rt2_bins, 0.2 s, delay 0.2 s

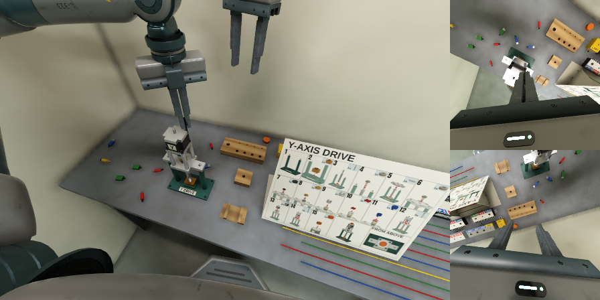R 625 32 1188, -1 0 -100, 57 82 0, 60. L 457 172 1098, 0 1 -100, 46 -89 -1, 3. Base. Head 9 50. Camera 132 13 1397, 63 10 -77, 15 -99 0

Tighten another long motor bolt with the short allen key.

0 128 128 128 128 128 128 135 128 128 128 128 129 151 254 128 128 128 128 128
